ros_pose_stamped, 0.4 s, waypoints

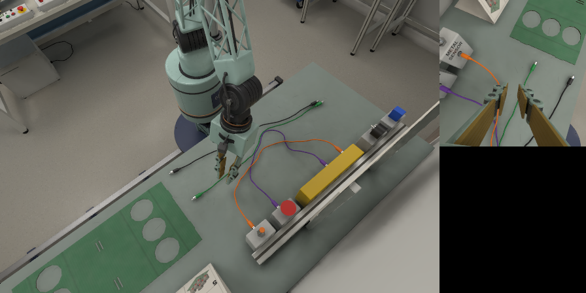R 480 -448 105, 0 -32 -95, -100 2 -1, 27. Base. Camera 703 -707 953, -31 35 -88, 84 54 -8
pose: {position: {x: 0.4796, y: -0.4481, z: 0.1055}, orientation: {x: 0.688, y: -0.707, z: 0.118, w: 0.113}}
gripper: {position: 0.0268}
base: {forward: 0.0000, left: 0.0000, turn_left: 0.000}

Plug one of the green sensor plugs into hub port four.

pose: {position: {x: 0.4162, y: -0.5304, z: 0.0715}, orientation: {x: 0.525, y: -0.834, z: 0.092, w: 0.146}}
base: {forward: 0.0000, left: -0.0002, turn_left: 0.000}
